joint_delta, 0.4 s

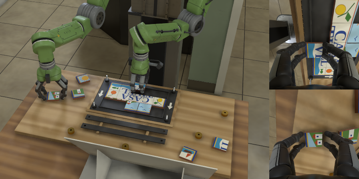R joints 12 -5 42 66 133 130 9, 495 -286 33, 0 0 -100, -37 93 0, 57, tips 18 -37 146, 18 36 147, -18 36 147, -18 -36 147. L joints -30 -26 42 94 125 141 -24, 347 44 42, 0 0 -100, 100 2 0, 45, tips 18 30 146, 18 -31 146, -18 -30 146, -18 31 146. Torso joints 801. Base. Camera 1417 334 1004, -72 -21 -66, -29 96 1

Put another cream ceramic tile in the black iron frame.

R499501496500502495504478t500507500i500494500m500493500r500506500 L500501500498499500500504t500503500i500497500m500499500r500503500 B500500500
